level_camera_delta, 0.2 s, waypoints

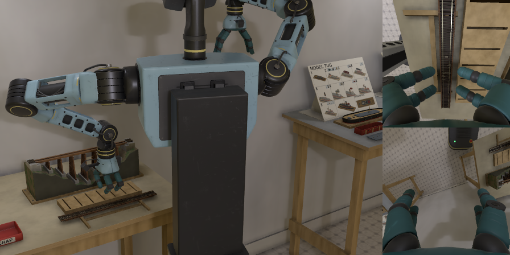R 159 388 1919, 0 100 0, -97 0 -23, 112, tips 19 -66 131, 19 66 131, -19 66 131, -19 -66 131. L -285 815 1601, 0 100 0, -54 0 84, 33, tips 19 25 109, 19 -25 109, -19 -25 109, -19 25 109. Base. Camera 881, 0 34 94, 100 0 0

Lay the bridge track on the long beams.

R500500500500500500500 L500533500500500500499t500500500i500500500m500500500r500500500 B500500500
